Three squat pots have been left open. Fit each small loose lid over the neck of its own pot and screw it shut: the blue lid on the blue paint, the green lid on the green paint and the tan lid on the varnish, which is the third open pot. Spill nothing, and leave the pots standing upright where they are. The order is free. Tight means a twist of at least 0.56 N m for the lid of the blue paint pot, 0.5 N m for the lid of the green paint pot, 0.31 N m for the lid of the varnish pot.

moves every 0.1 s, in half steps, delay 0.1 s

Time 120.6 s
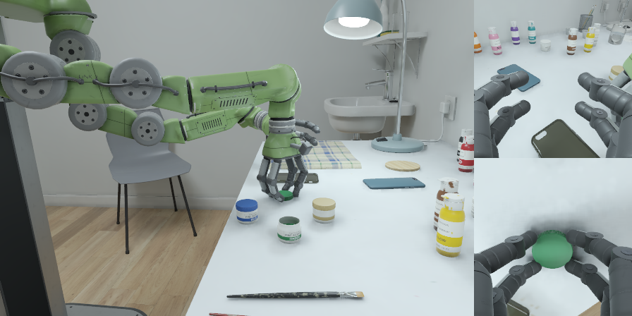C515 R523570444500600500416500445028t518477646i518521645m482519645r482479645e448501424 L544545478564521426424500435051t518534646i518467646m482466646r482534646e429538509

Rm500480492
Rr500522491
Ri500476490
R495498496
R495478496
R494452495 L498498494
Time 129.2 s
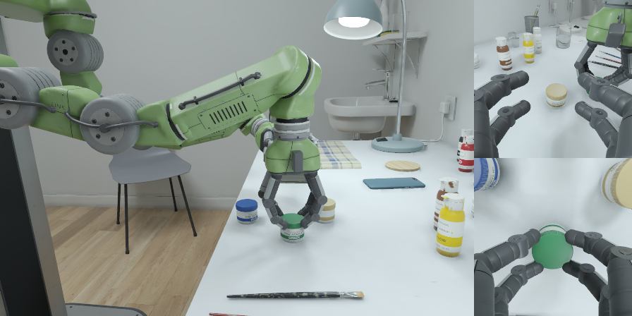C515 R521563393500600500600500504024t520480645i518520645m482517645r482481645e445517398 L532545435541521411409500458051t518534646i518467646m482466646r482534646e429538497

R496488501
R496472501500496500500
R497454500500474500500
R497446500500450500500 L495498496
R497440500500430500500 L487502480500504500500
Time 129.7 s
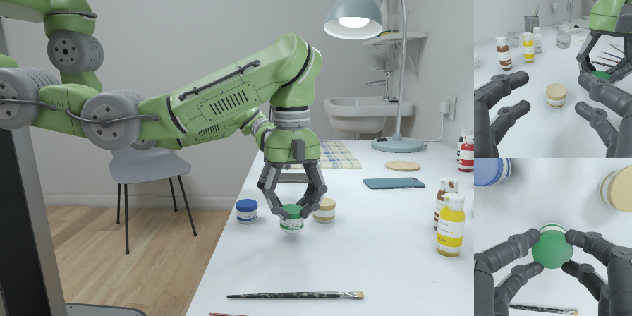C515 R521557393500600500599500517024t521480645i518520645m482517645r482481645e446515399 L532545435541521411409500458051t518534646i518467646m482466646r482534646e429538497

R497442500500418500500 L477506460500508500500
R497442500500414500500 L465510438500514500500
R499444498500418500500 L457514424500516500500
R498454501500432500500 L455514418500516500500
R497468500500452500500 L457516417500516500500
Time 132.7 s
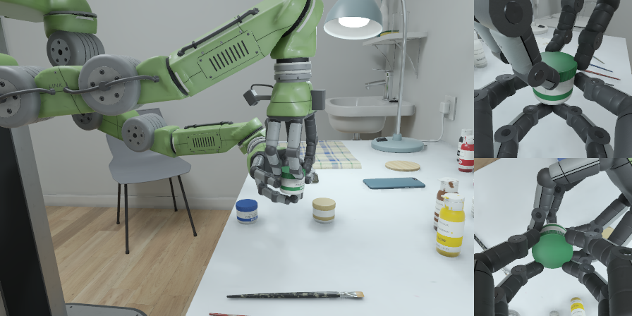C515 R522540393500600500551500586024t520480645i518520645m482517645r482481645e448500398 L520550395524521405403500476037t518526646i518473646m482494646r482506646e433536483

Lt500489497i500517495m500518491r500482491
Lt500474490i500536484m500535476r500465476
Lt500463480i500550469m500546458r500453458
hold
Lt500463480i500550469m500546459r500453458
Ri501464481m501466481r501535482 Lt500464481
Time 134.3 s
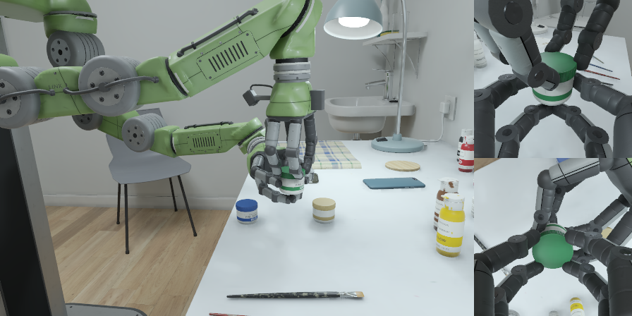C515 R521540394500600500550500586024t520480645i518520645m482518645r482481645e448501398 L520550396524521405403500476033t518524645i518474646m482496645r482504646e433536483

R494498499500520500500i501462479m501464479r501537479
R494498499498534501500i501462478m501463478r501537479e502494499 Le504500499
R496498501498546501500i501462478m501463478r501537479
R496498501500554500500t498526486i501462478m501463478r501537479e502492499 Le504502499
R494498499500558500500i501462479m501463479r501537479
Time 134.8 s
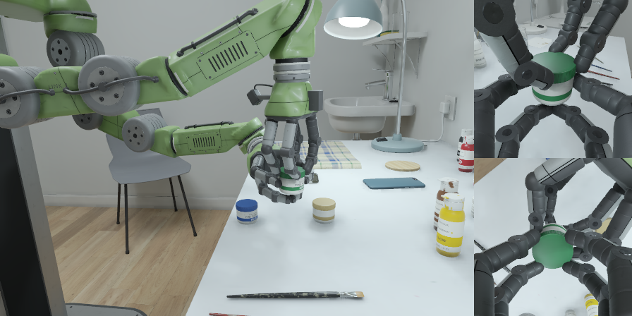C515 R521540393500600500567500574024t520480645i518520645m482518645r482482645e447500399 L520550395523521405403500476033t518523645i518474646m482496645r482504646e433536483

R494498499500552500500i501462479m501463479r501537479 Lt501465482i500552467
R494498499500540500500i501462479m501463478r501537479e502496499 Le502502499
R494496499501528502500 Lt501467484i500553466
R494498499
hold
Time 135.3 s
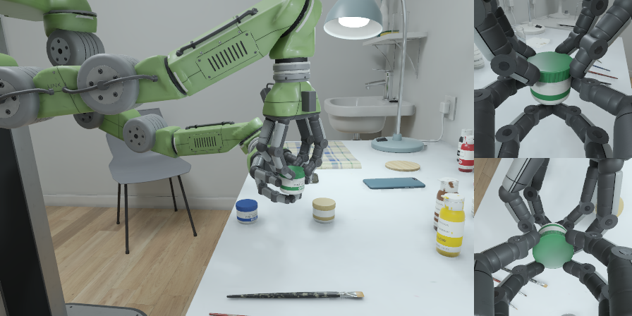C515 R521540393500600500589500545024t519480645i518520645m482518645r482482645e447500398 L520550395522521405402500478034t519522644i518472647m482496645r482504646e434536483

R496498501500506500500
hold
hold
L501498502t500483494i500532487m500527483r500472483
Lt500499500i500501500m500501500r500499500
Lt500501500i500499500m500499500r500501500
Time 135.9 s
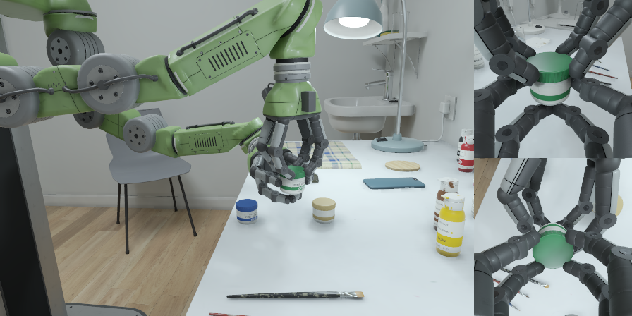C515 R521540393500600500590500544024t519480644i518520645m482518645r482482645e447500398 L520550395522521405402500478034t519522644i518472647m482495646r482505646e434536483

Lt500501500i500498500m500499500r500501500
Lt500501499i500498499m500499499r500501499
Lt500501499i500497499m500499499r500502499
Lt500508501i500493500m500488500r500512500
Lt500516501i500490499m500478500r500522500
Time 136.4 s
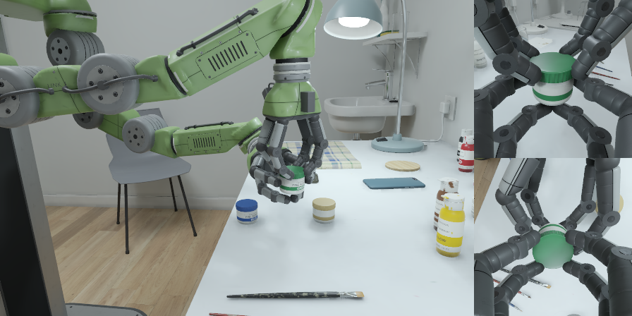C515 R521540393500600500591500542024t519480644i518520645m482518645r482482645e447500398 L521550396524521405403500476041t519527645i518469647m482492646r482508646e433537483

Lt500516502i500493500m500476501r500524501
Lt500507501i500498499m500482500r500518500
Lt500499501i500502500
Lt500495500i500504500m500496500
Lt500495500i500504500
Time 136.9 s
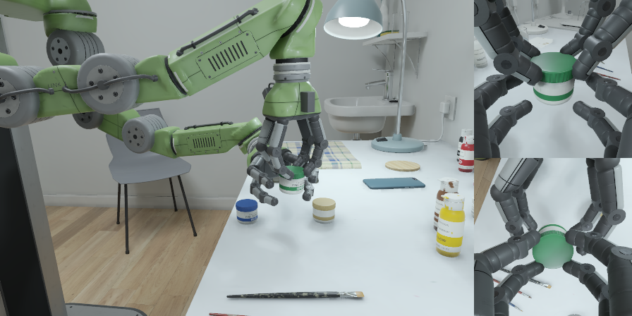C515 R521540393500600500591500542024t519480644i518520645m482518645r482482645e447500398 L521550396524521405403500476063t519541647i518462647m482467646r482533647e433537483

Lt500495500
hold
hold
L495498516
L490498543
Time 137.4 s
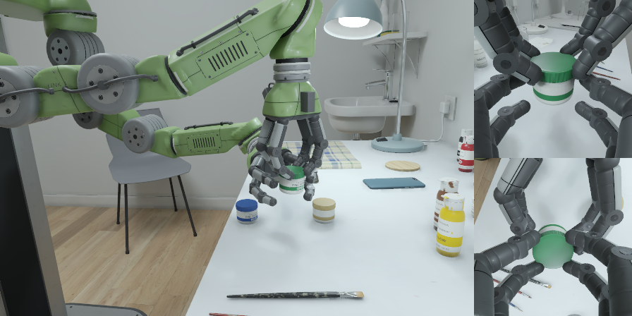C515 R521540393500600500591500542024t519480644i518520645m482518645r482482645e447500398 L521550396524521405403500476053t519535647i518466647m482466647r482534647e433537483

L493496573500498500500
L503490596499494498500
R496506501500508500500 L522484604499488498500
R496524501500520500500 L542480601500484500500
R494544499500534500500 L547476585500484500500
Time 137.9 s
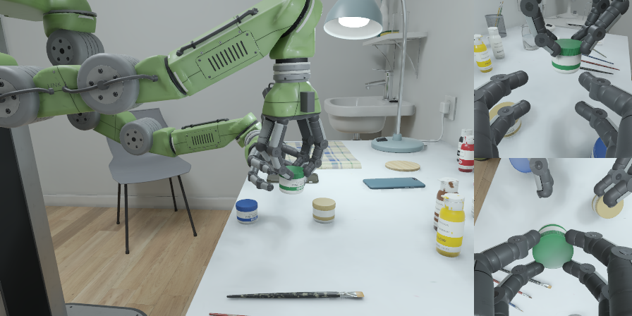C515 R521540393500600500592500540024t519480644i518520645m482518645r482482645e447500398 L522549415529521406404500471053t519534647i518466647m482466647r482534647e428540491

R494560499500542500500 L540482562500488500500
R494568499500538500500 L524488537500492500500
R496568501499526498500 L509494516
R496560501499514498500
R497544500
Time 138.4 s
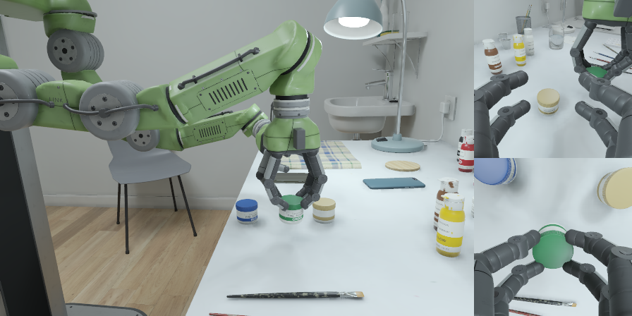C515 R521556393500600500599500511024t519480644i518520645m482518645r482482645e446512399 L531545429537521409407500462053t519534647i518466647m482466647r482534647e431538496

R497528500
R497520500 L497498500
R496514501t499514495i500479492m500479491r500520492
Rt500501500i500499500m500500501r500501500
Rt500499500i500501500m500501500r500499500e500504500 Le502490499
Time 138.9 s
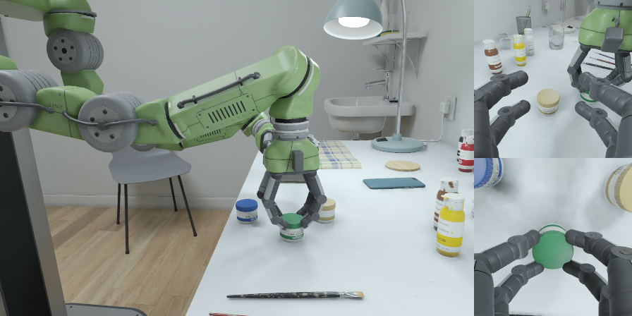C515 R521563393501600500600499509024t519480645i518520645m482518645r482482645e445516399 L531545429537521409407500462053t519534647i518466647m482466647r482534647e431538496

Rt500499500i500501500m500501500r500499500
R496506498501500502500t500499499i500501500m500501500r500499500
Rt500498499i500501500m500502500r500498500
Rt499493501i500507501m500510501r500491501
Rt499490502i500509501m500512501r500488502
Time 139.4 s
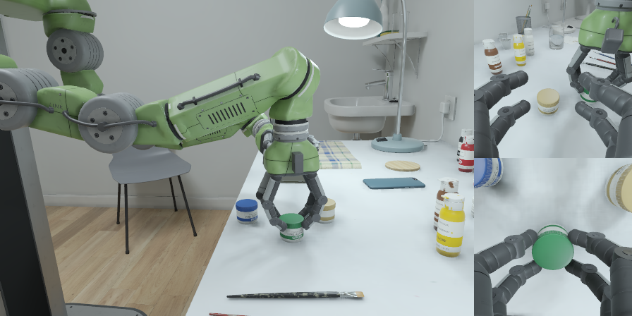C515 R521564393500600500600500509031t520477644i518524646m482521645r482479645e445516399 L531545429537521409407500462053t519534647i518466647m482466647r482534647e431537496

Rt499493502m500510501r500491502
Rt499498501i500503501m500504501r500496501
hold
Rt500501500i500499500m500499500
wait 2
R497470500500498500500t500494500i500506500m500505500r500495500
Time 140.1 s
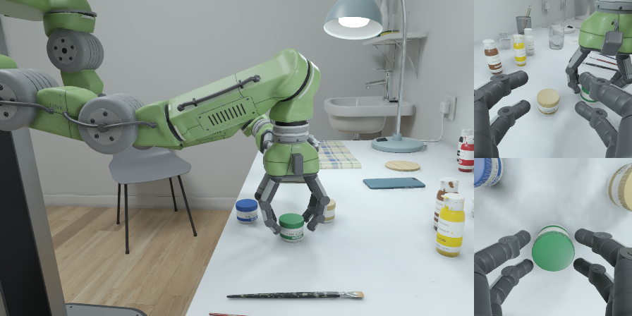C515 R521564393500600500600500509046t518469647i518531647m482531647r482469647e445516399 L531545429537521409407500462053t519534647i518466647m482466647r482534647e431537496

R497446500499490498500t500493500i500507500m500507500r500494500
R496442501497460492500m500506500
R492460503493428490500
R494474502489410489500
R494484502486406488500
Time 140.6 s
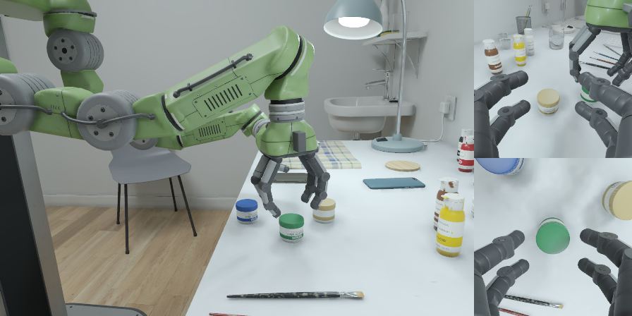C515 R521555393505600498593496535058t518463647i518537647m482537647r482463647e444515399 L531545429537521409407500462053t519534647i518466647m482466647r482534647e431537496

R493490500483406488500
R493492500481408489500
R494494502478408491500
R494494502477408493500
R494496502472408493500
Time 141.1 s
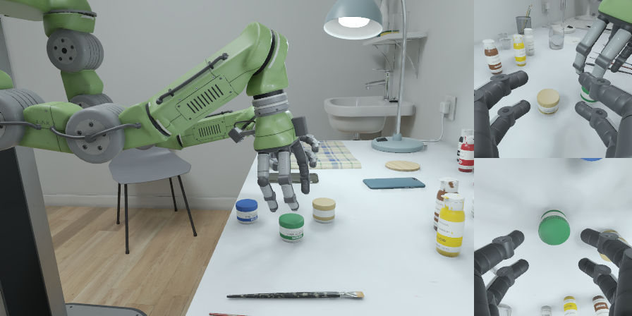C515 R520552393519598493535500594059t518462647i518537647m482537647r482463647e437521401 L531545429537521409407500462053t519534647i518466647m482466647r482534647e431537496

R494496502470410493500
R494498502468412494500
R494498502466412496500
R494498502462412496500
R494498502459414496500
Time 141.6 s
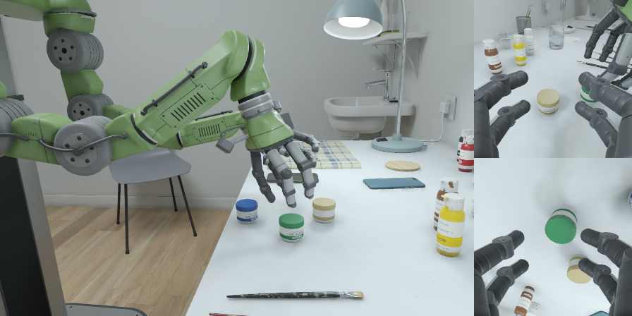C515 R519551394533594488457526586059t518462647i518537647m482537647r482463647e430527403 L531545429537521409407500462053t519534647i518466647m482466647r482534647e431537496

R496498501458414497500
R496498501454416500500
R493498500453418501500
R494500502451420502500
R494500502448420502500
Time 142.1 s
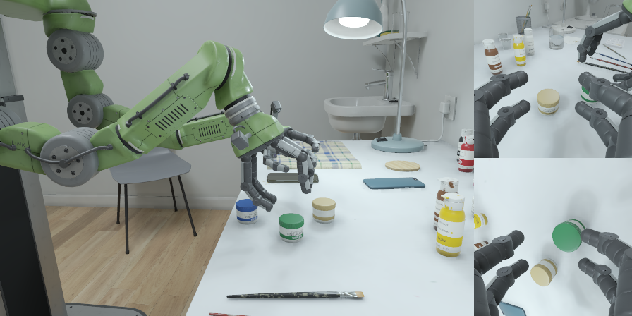C515 R519551394546587482414548517059t518462647i518537647m482537647r482463647e422532404 L531545429537521409407500462053t519534647i518466647m482466647r482534647e431537496

R494500502446422501500
R496498501444424503500
R496498501441426505500
R496500501439428506500
R494500502441430505500
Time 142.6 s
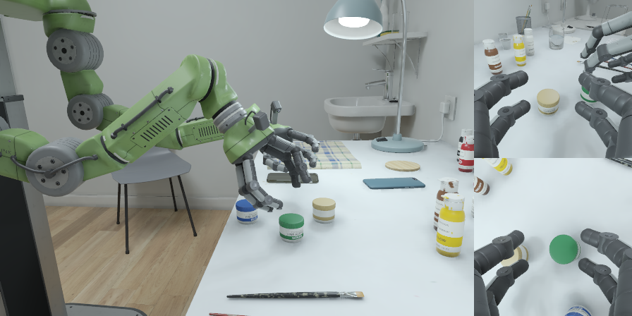C515 R518551394558579477430533437059t518462647i518537647m482537647r482463647e414537406 L531545429537521409407500462053t519534647i518466647m482466647r482534647e431537496

R496498501451444505500
R496498501465462504500
R497498500481482502500
R497500500493494500500
hold
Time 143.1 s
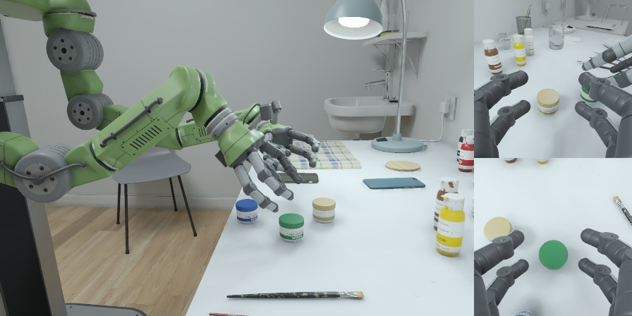C515 R518551395565572475464500407059t518462647i518537647m482537647r482463647e408540406 L531545429537521409407500462053t519534647i518466647m482466647r482534647e431537496

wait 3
R500498500
R502498499
hold
hold
R497500500
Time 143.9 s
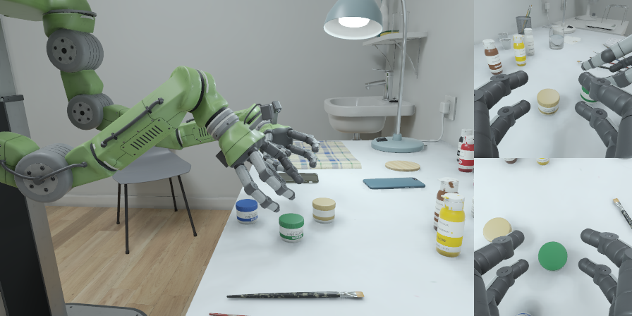C515 R518551394565572475464500407059t518462647i518537647m482537647r482463647e408540406 L531545429537521409407500462053t519534647i518466647m482466647r482534647e431537496

hold
R502506499
R508520497
R512536493
R517550492
R517548492
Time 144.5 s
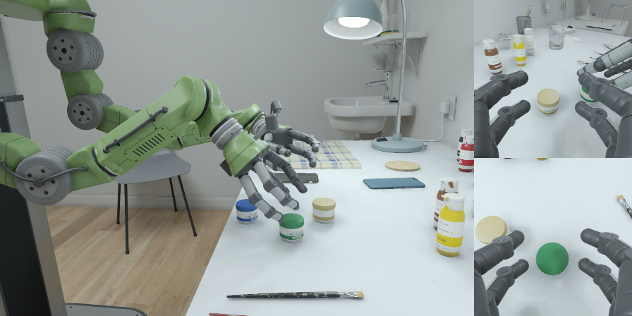C515 R520556393565572475464500407059t518462647i518537647m482537647r482463647e409541406 L531545429537521409407500462053t519534647i518466647m482466647r482534647e431537496

R512538496
R506524498
hold
hold
hold
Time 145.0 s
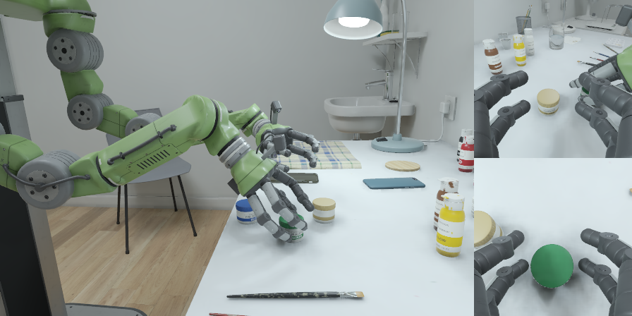C515 R523564393565572475464500407059t518462647i518537647m482537647r482463647e409543405 L531545429537521409407500462053t519534647i518466647m482466647r482534647e431537496

Rt500506500i500494500m500494500r500506500
Rt500511500i500489500m500489500r500511500
Rt500512500i500488500m500488500r500512500
Rt500502499i500497499m500497499r500503499
Rt500508498i500488497m500488497r500512497
Rt500504500i500496500m500499500r500501500
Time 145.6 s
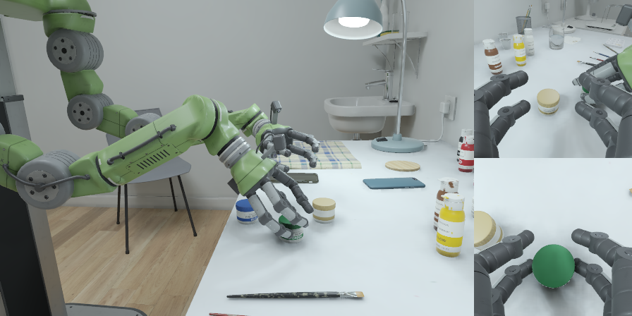C515 R523564393565572475464500407038t518473646i518527647m482527647r482473647e409543405 L531545429537521409407500462053t519534647i518466647m482466647r482534647e431537496

Rt500506499i500491498m500491498r500509498
Rt500509498i500486496m500482495r500518495
Rt500514494i500478491m500473490r500527490
Rt500512495i500482493
Rt500493504i500512505m500498501r500502501
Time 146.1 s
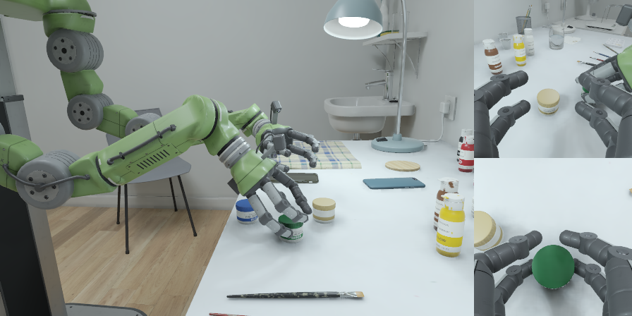C515 R523564393565572475464500407010t518484643i518511642m482525646r482475646e409543405 L531545429537521409407500462053t519534647i518466647m482466647r482534647e431537496

Rt500488506m500498501
Rm500497501r500503501
Rt500496501r500505500
Rm500495499r500506499
R499488498i500501500m500494499
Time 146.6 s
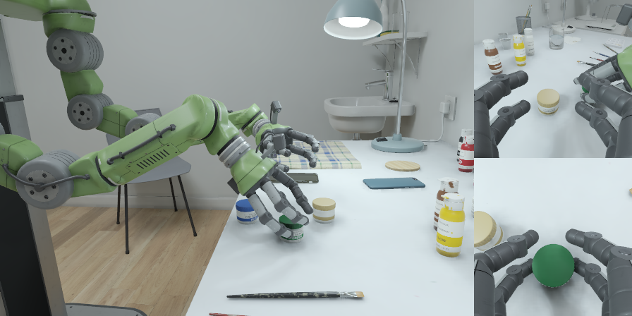C515 R523563393565572475464500407028t518478647i518522647m482526648r482474648e409543405 L531545429537521409407500462053t519534647i518466647m482466647r482534647e431537496

R499468498m500493499r500506498
R512452493r500507498
R535450486500502500500m500492499
R556462477m500492498r500508498
R571482471500504500500m500491497r500508497
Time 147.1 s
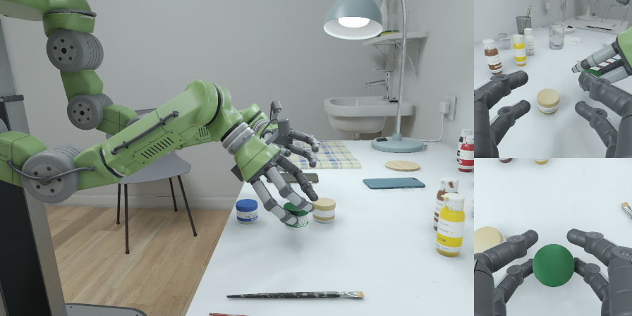C515 R526556391565572475463500407029t518477647i518523647m482526648r482474648e414539405 L531545429537521409407500462053t519534647i518466647m482466647r482534647e431537496

R577496469r500509497
R580498469499504498500m500491497
R578496468499504498500m500490497r500510497
R578496468502504499500
R575506470502504499500m500489497r500511497
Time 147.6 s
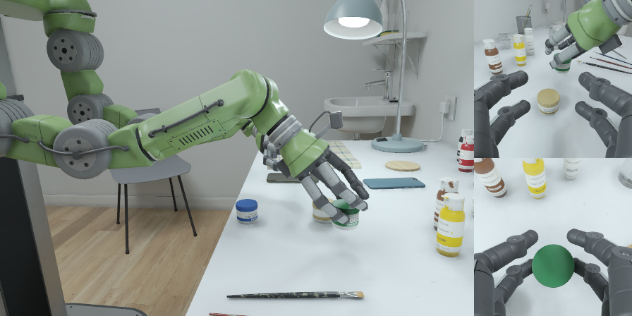C515 R547554383563572472460499408029t518477647i518523647m482525647r482474647e432527402 L531545429537521410408500462053t519534647i518466647m482466647r482534647e431537496

R566524475
R544536482499502498500r500512497
R518540491m500488497
R502534499r500513497
R496524501m500487496r500513496
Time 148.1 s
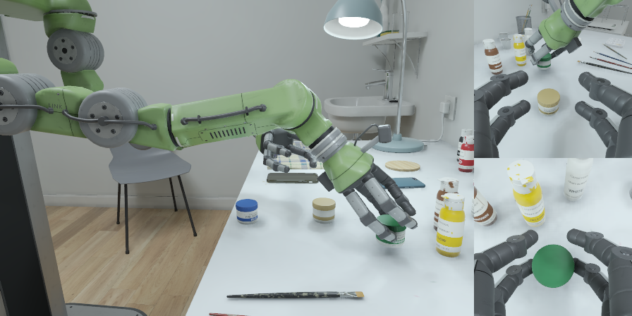C515 R561560377563572470458499409029t518477647i518523647m482525647r482474647e445514400 L531545429537521410408500462053t519534647i518466647m482466647r482534647e431537496

R498510501r500514496
R497504500
R496500501m500486496r500515496
hold
Rr500516496
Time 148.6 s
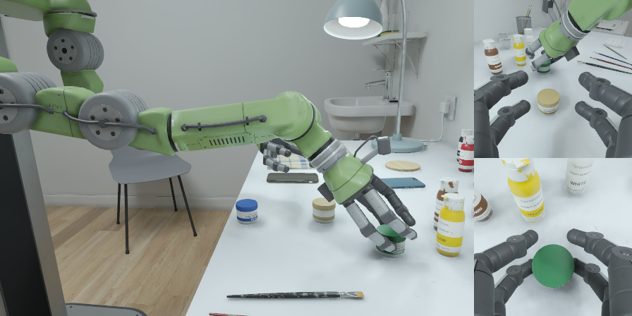C515 R561563377563572470458500409029t518477647i518523647m482525647r482475647e444515400 L531545429537521409407500462053t519534647i518466647m482466647r482534647e431537496

Rm500485496
hold
Rm500485495r500517495
Rm500484495
hold
Rr500518495
Rm500483495
Rt500497500i500503500m500486495r500516495
Rt500491500i500509500m500492496r500510496
R497500500t500488500i500512500m500497497r500504497
Rm500498497r500502497
Rm500499498r500500498
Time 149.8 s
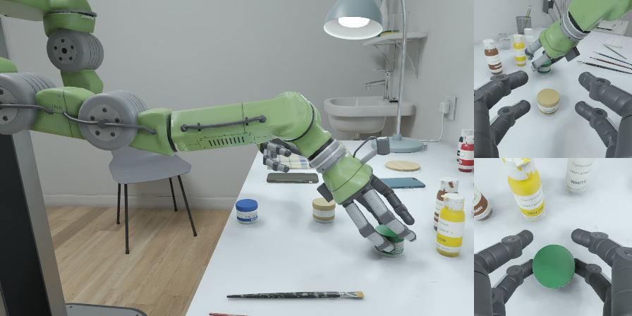C515 R561564377563572470458500409044t518470647i518529647m482526646r482475646e444515400 L531545429537521409407500462053t519534647i518466647m482466647r482534647e431537496

R496498501m500501499r500499499
Rm500502500r500498500
Rm500503501r500496501
Rm500504502r500494502
Rm500506502r500493502
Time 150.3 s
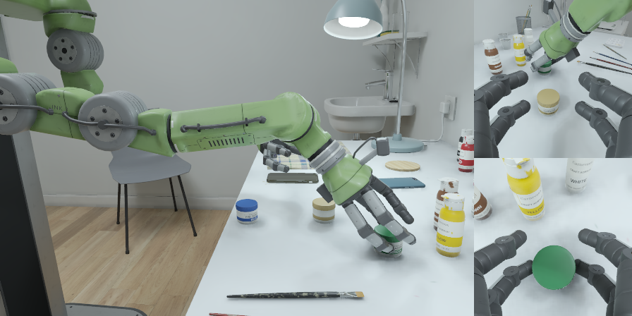C515 R561564377563572470458500409054t518465647i518535647m482528645r482472645e444515400 L531545429537521409407500462053t519534647i518466647m482466647r482534647e431537496

hold
hold
Rm500502500
hold
R497496500
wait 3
